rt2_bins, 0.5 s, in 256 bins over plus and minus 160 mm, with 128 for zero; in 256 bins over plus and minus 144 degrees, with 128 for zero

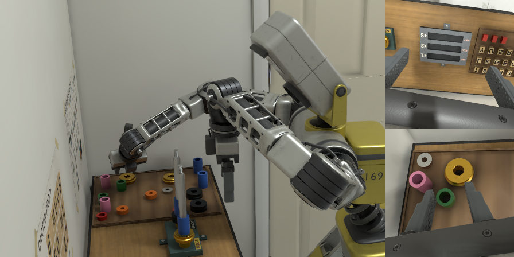R 609 -355 86, 23 -65 -72, -94 -35 1, 42. L 305 245 322, 0 0 -100, 0 100 0, 110. Base. Camera 364 1465 945, 1 -93 -37, -100 1 -5

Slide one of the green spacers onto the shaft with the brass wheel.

0 139 123 127 126 128 127 157 128 128 128 128 128 128 0 128 128 128
